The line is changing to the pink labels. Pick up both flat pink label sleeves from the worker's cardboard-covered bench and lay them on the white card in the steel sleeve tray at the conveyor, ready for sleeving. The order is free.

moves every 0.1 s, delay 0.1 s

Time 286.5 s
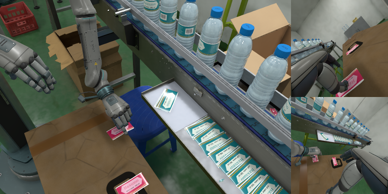C548 R429604356500600501597500475093t515490622i521603619m504605623r487605619l472601598e327544323 L480684373532588465450547573030t514487622i515420623m506464587r492469578l481468571e441579447

L501488500t499501500
Lt502496500
hold
L500500500
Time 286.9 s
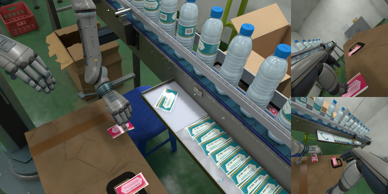C548 R429604356500600501597500475093t515490622i521603619m504605623r487605619l472601598e327544323 L480681373532588465450547573030t514487622i515420623m506464587r492469578l481468571e440576448

R500500500 Lt501498500
hold
L500500501
L500500509498499497500
L500499518496499495500
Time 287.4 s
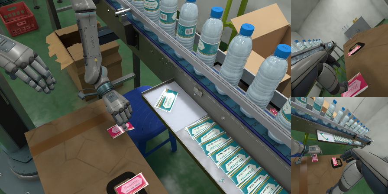C548 R429604356500600501597500475093t515490622i521603619m504605623r487605619l472601598e326544323 L480681374533587465451548572028t515485622i515420623m506464587r492469578l481468571e441576449

L501500526494498493500
L501501528493498492500
L501511523494498493500
L500521514495499494500
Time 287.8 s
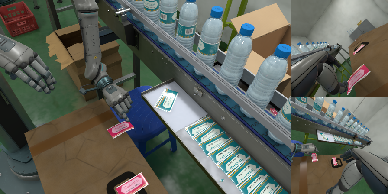C548 R429604356500600501597500475093t515490622i521603619m504605623r487605619l472601598e326544323 L480682385543580458454559566028t515485622i515420623m506464587r492469578l481468571e442581455

L501526505496499496500
L502525498497499498500
L504517494
L505507492500500499500
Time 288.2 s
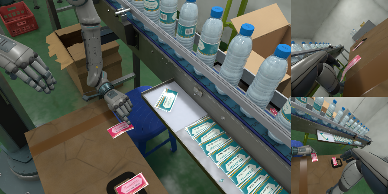C548 R429604356500600501597500475093t515490622i521603619m504605623r487605619l472601598e327544323 L482692385547576455456564563028t515485622i515420623m506464587r492469578l481468571e443592452

L504501494
hold
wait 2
Lt505493500i502504500
Lt503493500i501502500
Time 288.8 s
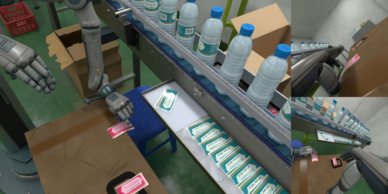C548 R429604356500600501597500475093t515490622i521603619m504605623r487605619l472601598e327544323 L483692384547576455457564563028t515485622i515420623m506464587r492469578l481468571e443592451

Lt502493500i501504500
Lt501493499i502504500
Lt501493499
Lt501493499i501504500
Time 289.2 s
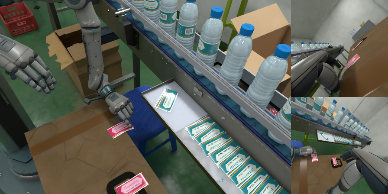C548 R429604356500600501597500475093t515490622i521603619m504605623r487605619l472601598e327544323 L483692384547576455457564563016t519476622i518425623m506464587r492469578l481468571e443592451

Li501504500
Lt500496500i501504500
Lt500496500i501504499
Li501504499
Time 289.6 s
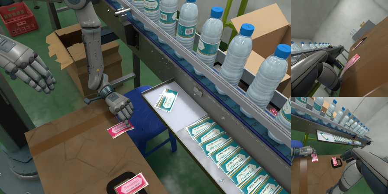C548 R429604356500600501597500475093t515490622i521603619m504605623r487605619l472601598e327544323 L483692384547576455457564563008t519470621i519430623m506464587r492469578l481468571e443592451

Lt501496500i501504499
Lt501496500i501504499
L500499500i501504499
L500496500t501496500i501504499
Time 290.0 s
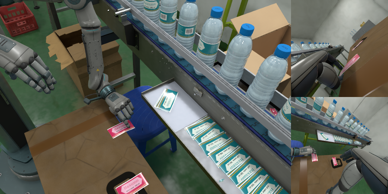C548 R429604356500600501597500475093t515490622i521603619m504605623r487605619l472601598e327544323 L483692384547576455457564563000t520465621i520435622m506464587r492469578l481468571e443592451

L500494500t501496500i501504499
L500493500t501496500i501504499
L500492500t500496500i500504499
L500492500t500496500i500504499e501495507
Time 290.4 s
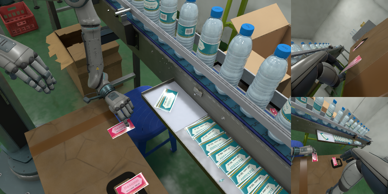C548 R429604356500600501597500475093t515490622i521603619m504605623r487605619l472601598e327544323 L483689384547576455457564563000t521461621i522440621m506464587r492469578l481468571e443590452

Re500500500 L500493500i500504499e501495506
L500493500i500504499
L500494500i500504499
L501493500
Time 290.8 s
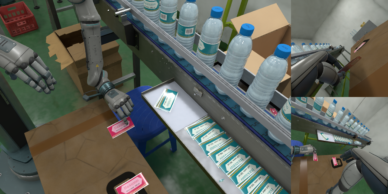C548 R429604356500600501597500475093t515490622i521603619m504605623r487605619l472601598e327544323 L482686383547576455457564563000t521458622i521443620m506464587r492469578l481468571e443587453

L500494500i500504499
L500492500
L500490500
L499487499
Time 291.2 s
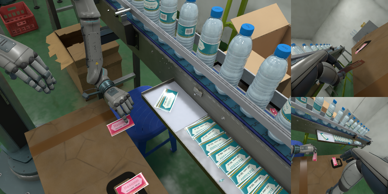C548 R429604356500600501597500475093t515490622i521603619m504605623r487605619l472601598e327544323 L483683383547576455457564563000t521459622i522445620m506464587r492469578l481468571e443584455

L499484498i499504499
L499478496500499500500
L499473492
L501467487501498500500
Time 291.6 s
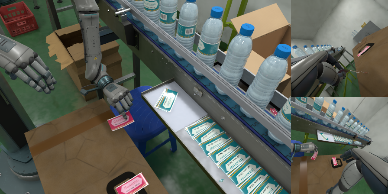C548 R429604356500600501597500475093t515490622i521603619m504605623r487605619l472601598e327544323 L482675382548576456456564563000t520460622i521445620m506464587r492469578l481468571e442577456

L504463482501496500500
L507462477501495501500
L509463474502494501500
L509463473502494500500e490478487
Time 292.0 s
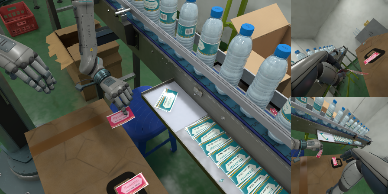C548 R429604356500600501597500475093t515490622i521603619m504605623r487605619l472601598e327544323 L485659374550577460452563561000t520460622i521445620m506464587r492469578l481468571e438565453

L509463472501494500500
L509465474501494501500
L509467476502494500500
L507472480502495500500
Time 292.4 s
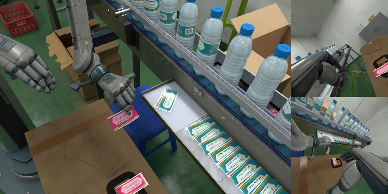C548 R429604356500600501597500475093t515490622i521603619m504605623r487605619l472601598e327544323 L489644363553578466446561558000t520460622i521445620m506464587r492469578l481468571e433556447

L505479484501496500500
L503488491
L501496497500499500500
hold
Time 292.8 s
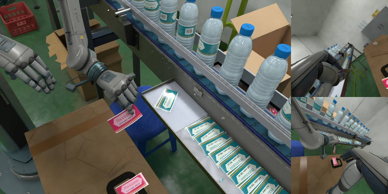C548 R429604356500600501597500475093t515490622i521603619m504605623r487605619l472601598e327544323 L491637357554578470444561556000t520460622i521445620m506464587r492469578l481468571e430553443

hold
hold
hold
L510500505500498500500
L521500510501497500500
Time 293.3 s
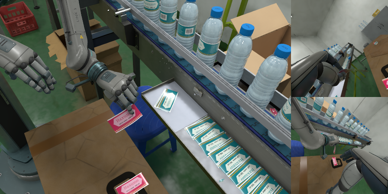C548 R429604356500600501597500475093t515490622i521603619m504605623r487605619l472601598e327544323 L492636358555578470443561555000t520460622i521445620m506464587r492469578l481468571e430554443

L529499514501496500500
L532499517501495501500
L537498519501495501500
L540498520501495500500e507510508
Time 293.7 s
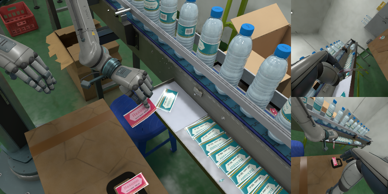C548 R429604356500600501597500475093t515490622i521603619m504605623r487605619l472601598e327544323 L506636365556579475439559552000t520460622i521445620m506464587r492469578l481468571e432556446

L541498520501494500500e507511506
L542499521502494500500e507512503
L541500521502494500500
L538505520501494500500
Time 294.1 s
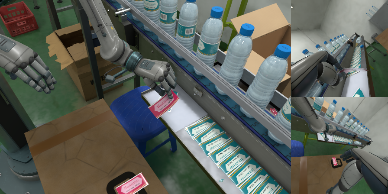C548 R429604356500600501597500475093t515490622i521603619m504605623r487605619l472601598e326544323 L524636374557580482434558548000t520460622i521445620m506464587r492469578l481468571e435561447

L530514515501496500500
L520524510501497500500
L510526505
L504523501
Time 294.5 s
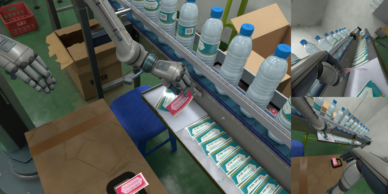C548 R429604356500600501597500475093t515490622i521603619m504605623r487605619l472601598e327544323 L534644379558581486432557546000t520460622i521445620m506464587r492469578l481468571e438570445

L501517501
L500512501
L500506500
hold
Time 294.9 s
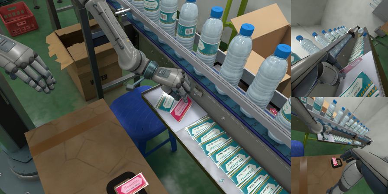C548 R429604356500600501597500475093t515490622i521603619m504605623r487605619l472601598e327544323 L535650379558580486432557546000t520460622i521445620m506464587r492469578l481468571e439574444

hold
hold
L499497501t494524499i493477503
L499494501t493533498i490467502
L498493502t494528498i492473501
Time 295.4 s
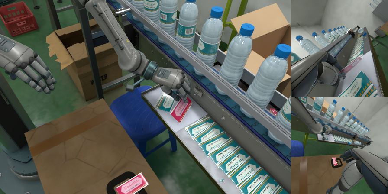C548 R429604356500600501597500475093t515490622i521603619m504605623r487605619l472601598e327544323 L534649379558580486432557546005t518469622i519434623m506464587r492469578l481468571e439573445

L497493502t498510500i498492500
L495494503t501498500i502502500
L494494504t501496501
L493495505i501502500
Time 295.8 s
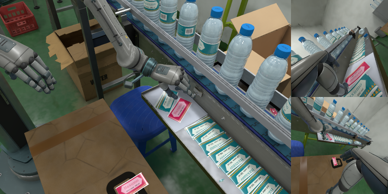C548 R429604356500600501597500475093t515490622i521603619m504605623r487605619l472601598e327544323 L533646380558580486432557546030t514486622i515418623m506464587r492469578l481468571e438570447

L492494505i500501500
L492492505
L494488504
L492485498e496488506
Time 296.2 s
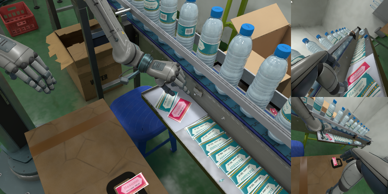C548 R429604356500600501597500475093t515490622i521603619m504605623r487605619l472601598e327544323 L529643382558580486432557546028t515485622i515420623m506464586r492469578l481468571e437565449

L488485490500501500500e495488502
L482490480499503501500
L477495472499505501500
L473498467499506501500
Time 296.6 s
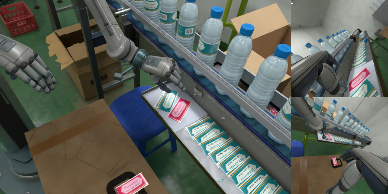C548 R429604356500600501597500475093t515490622i521603619m504605623r487605619l472601598e327544323 L523638377557580483433557547028t515485622i515420623m506464586r492469578l481468571e435561448

L470499463499507501500
L471501462498507501500
L471504461498508501500
L473510461498508501500
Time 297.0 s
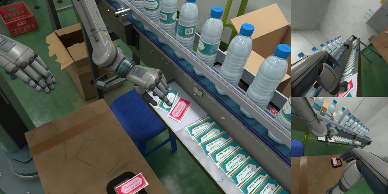C548 R429604356500600501597500475093t515490622i521603619m504605623r487605619l472601598e327544323 L510638360554581476437557553028t515485622i515420623m506464586r492469578l481468571e433560441

L475515460498508501500
L479520461498508501500e503522482
L481524462498508501500e504527483
L485529464498508502500
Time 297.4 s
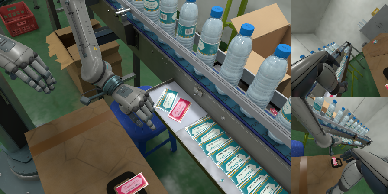C548 R429604356500600501597500475093t515490622i521603619m504605623r487605619l472601598e327544323 L500645343549581468443558558028t515485622i515420623m506464586r492469578l481468571e433568433

L488532465498508502500
L491534468498508501500
L493535471498508500500
L495532474498507501500
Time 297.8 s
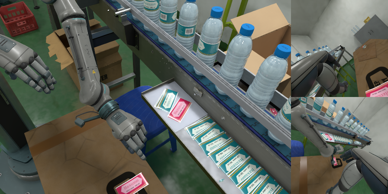C548 R429604356500600501597500475093t515490622i521603619m504605623r487605619l472601598e327544323 L494659328543581461449558564028t515485622i515420623m506464586r492469578l481468571e433585425

L496528478499505501500
L497522483499504500500
L498517488499503500500
L500509494
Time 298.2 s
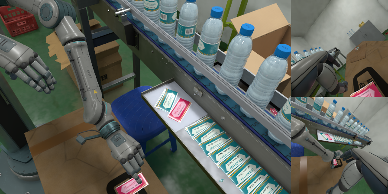C548 R429604356500600501597500475093t515490622i521603619m504605623r487605619l472601598e327544323 L492670319539581456454558567028t515485622i515420623m506464586r492469578l481468571e430599420

hold
L500499500
hold
L501501500
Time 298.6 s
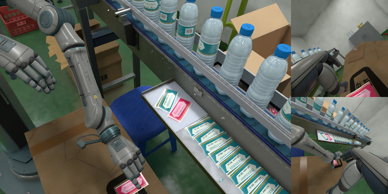C548 R429604356500600501597500475093t515490622i521603619m504605623r487605619l472601598e327544323 L492671318539581456454559567028t515485622i515420623m506464586r492469578l481468571e429600419

L502510499
L502519497
L502525497
L502525497
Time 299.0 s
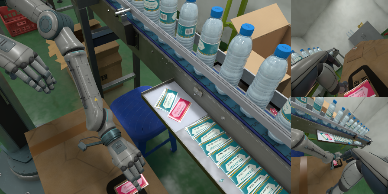C548 R429604356500600501597500475093t515490622i521603619m504605623r487605619l472601598e327544323 L493677317539581456454558567028t515485622i515420623m506464586r492469578l481468571e426609417

L501522499
L501514501
L502507504
L503503508
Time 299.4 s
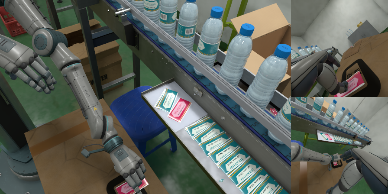C548 R429604356500600501597500475093t515490622i521603619m504605623r487605619l472601598e327544323 L493684316539581456454559567027t515484622i515420623m506464586r492469578l481468571e419619415

L506501512
L508501515t500503500
L510500519t500504501e518490518
L510500522t499505501e519490520
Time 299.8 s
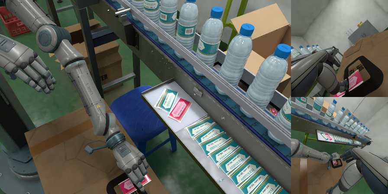C548 R429604356500600501597500475093t515490622i521603619m504605623r487605619l472601598e326544323 L496685322539581456454559567025t516482621i515420623m506464586r492469578l481468571e426614420

L511500523e516490518
L511501522t498505500
L510501520
L508501517t498506500
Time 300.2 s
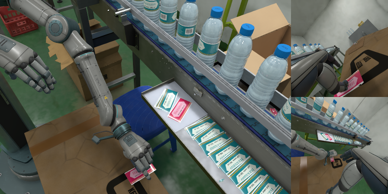C548 R429604356500600501597500475093t515490622i521603619m504605623r487605619l472601598e326544323 L501685331539581456454559567026t516483622i515420623m506464586r492469578l481468571e432610427

L506501512
L504500509
L502493505t499505501
L501486501
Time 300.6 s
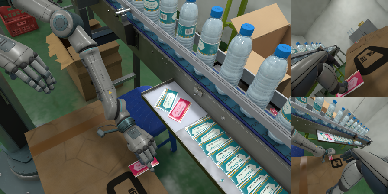C548 R429604356500600501597500475093t515490622i521603619m504605623r487605619l472601598e327544323 L503684337539581456454558567029t515486622i515420623m506464586r492469578l481468571e434608430

L501488499t500500501
L500495500t501497500
Lt501496499
hold
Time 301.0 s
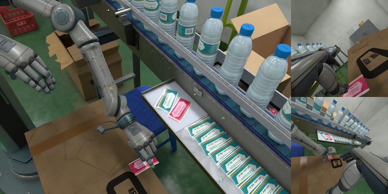C548 R429604356500600501597500475093t515490622i521603619m504605623r487605619l472601598e327544323 L503680337539581456454558567030t515487623i515420623m506464586r492469578l481468571e435605431

L500500501
L500500509499500498500
L501499518499499497500
L502500524499498497500
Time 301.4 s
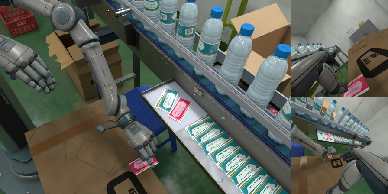C548 R429604356500600501597500475093t515490622i521603619m504605623r487605619l472601598e326544323 L503681339540580455455560566028t515485622i515420623m506464586r492469578l481468571e437603434

L502503527499498496500
L501512521499498496500
L501522512499499497500
L501527503499499498500
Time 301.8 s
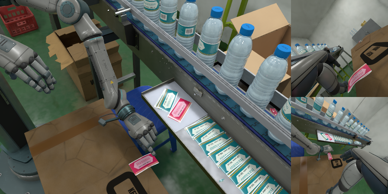C548 R429604356500600501597500475093t515490622i521603619m504605623r487605619l472601598e327544323 L504684349546577456456563564028t515485622i515420623m506464586r492469578l481468571e438605438

L503524496
L504516493
L505506492
L503501495
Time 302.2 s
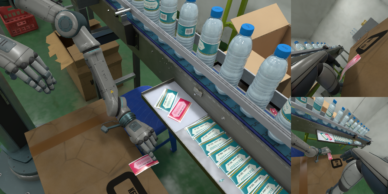C548 R429604356500600501597500475093t515490622i521603619m504605623r487605619l472601598e327544323 L506692347547576455456564563028t515485622i515420623m506464586r492469578l481468571e434614433

L501500498
hold
hold
Lt504495500i501504500
Lt504493500i502502500
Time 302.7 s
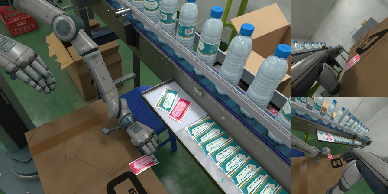C548 R429604356500600501597500475093t515490622i521603619m504605623r487605619l472601598e327544323 L506692346547576455456564563027t516484622i515421623m506464586r492469578l481468571e433614432

Lt503493500i502504500
Lt501493500i502504500
Lt500493500
Lt500494500i501504500
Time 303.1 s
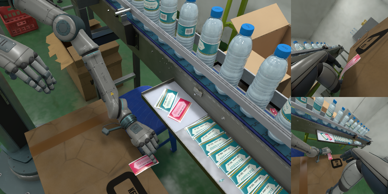C548 R429604356500600501597500475093t515490622i521603619m504605623r487605619l472601598e327544323 L506692346547576455456564563016t519475622i518425623m506464587r492469578l481468571e433614432

Lt500494500i501504500
Lt501495500i501504500
Lt501495500i501504500
Lt501495500i501504500
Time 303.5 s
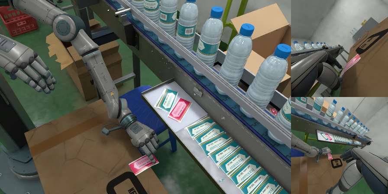C548 R429604356500600501597500475093t515490622i521603619m504605623r487605619l472601598e327544323 L506692346547576455456564563007t519469622i519430623m506464587r492469578l481468571e433614433

Lt501495500i501504500
Lt501495499i501504499
Lt501495499i501504499
L500497500t501495499i501504499
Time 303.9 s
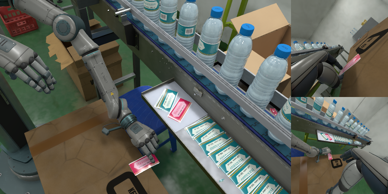C548 R429604356500600501597500475093t515490622i521603619m504605623r487605619l472601598e327544323 L506692346547576455456564563000t520463621i520435622m506464587r492469578l481468571e433614433

L500493500t501496499i501504499
L500491500t501496500i501504499
L500492499t500496500i500504499
L500493500i500504499
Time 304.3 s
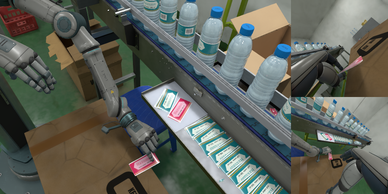C548 R429604356500600501597500475093t515490622i521603619m504605623r487605619l472601598e327544323 L506689346547576455456564563000t521458621i521440621m506464587r492469578l481468571e435611434

L500493500t500499500i500504499
L500493500i500504499
L500494500i500504499
L500494500i500504499
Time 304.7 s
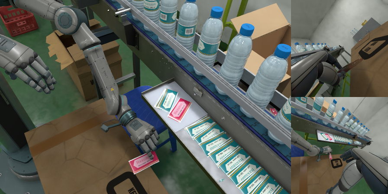C548 R429604356500600501597500475093t515490622i521603619m504605623r487605619l472601598e327544323 L506686346547576455456564563000t521458621i521443620m506464587r492469578l481468571e436608435

L500494500
L500492500i500504499
L500490500e504493506
L500486499
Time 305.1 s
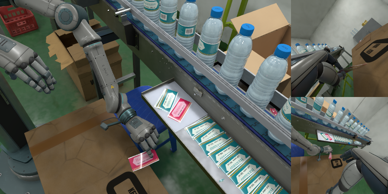C548 R429604356500600501597500475093t515490622i521603619m504605623r487605619l472601598e327544323 L506683346547576455456564563000t521459622i522444620m506464587r492469578l481468571e438605436

L498483498
L497477497
L496471497501499500500
L495463497501498500500
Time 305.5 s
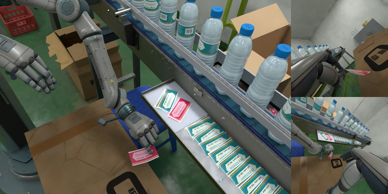C548 R429604356500600501597500475093t515490622i521603619m504605623r487605619l472601598e326544323 L505673345548576456456564563000t521459622i522444620m506464587r492469578l481468571e440596438

L493457498501497500500
L491453499502496501500
L490453500502494501500
L491455501502494500500
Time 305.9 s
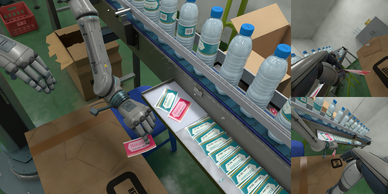C548 R429604356500600501597500475093t515490622i521603619m504605623r487605619l472601598e327544323 L502653345550577460452563561000t521459622i522444620m506464587r492469578l481468571e439578441

L491458501503495500500e491463503
L492463501502496501500
L494471501502496501500
L497483500
